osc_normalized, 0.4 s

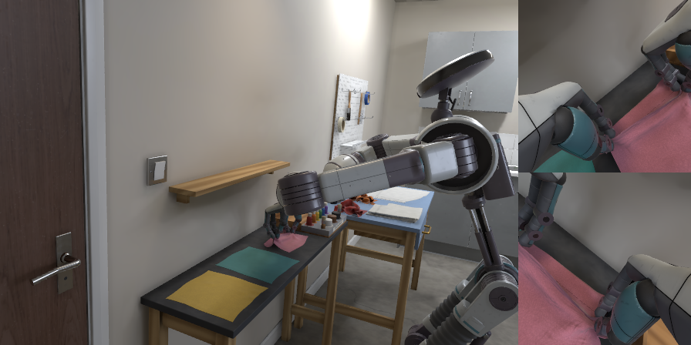R 708 -139 824, 3 1 -100, 99 17 4, 0, tips 21 38 152, 30 56 152, 7 54 151. L 689 48 862, 3 -1 -100, -98 18 -3, 0, tips 23 -50 154, 34 -67 155, 5 -58 153. Base. Camera 51 1520 1437, 44 -88 -19, -89 -46 6

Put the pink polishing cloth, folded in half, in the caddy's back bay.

[-0.065, -0.007, 0.150, 0.000, 0.000, 0.000, 1.00, 0.000, 0.000, 0.000, 0.000, 0.000, 0.000, 0.000, 0.000, 0.000, -0.004, 0.000, 0.041, -0.003, -0.014, 0.000, 1.00, 0.000, 0.000, 0.000, 0.000, 0.000, 0.000, 0.000, 0.000, 0.000, 0.000, 0.000, 0.000]
